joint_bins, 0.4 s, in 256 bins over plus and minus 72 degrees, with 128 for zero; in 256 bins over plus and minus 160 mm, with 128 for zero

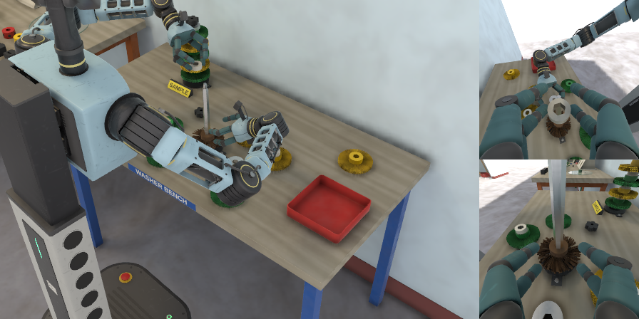R joints 36 33 -45 77 108 -72 6, 478 -56 96, -13 87 -47, 99 15 0, 56, tips 19 -36 131, 19 36 131, -19 36 131, -19 -36 131. L joints 82 48 -81 91 142 -65 19, 477 43 309, -19 -86 -47, -98 21 0, 31, tips 19 24 131, 19 -24 131, -19 -23 131, -19 23 131. Torso joints 674. Base. Camera -528 -1114 1244, 54 53 -66, 69 -72 0

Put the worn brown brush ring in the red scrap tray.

128 120 123 125 123 135 130 124 128 130 128 128 125 128 128 126 128 128 130 128 127 134 130 119 131 115 120 70 128 128 128 128 128 128 128 127 129 128 128 128 128 128 128 128
